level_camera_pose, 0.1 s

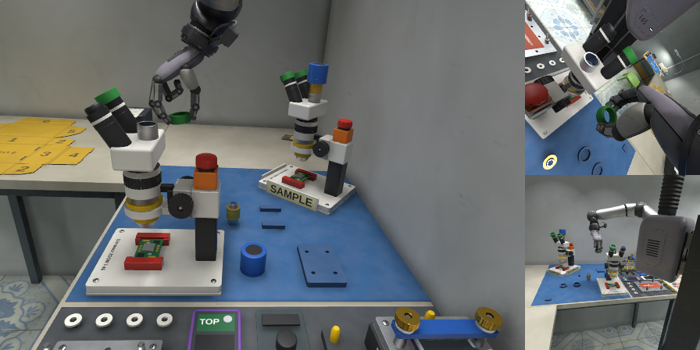R -134 165 592, 15 99 -1, -97 15 -21, 28, tips 12 19 104, 20 60 105, 5 61 105, -8 36 47. Base. Camera 413, 3 42 91, 100 -7 0
R467541398515599499403515479028t500500500i500500500m500500500r500500500 B500500500

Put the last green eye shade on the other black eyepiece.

R458523389526597499408524468013t501513497i499493499m500493498
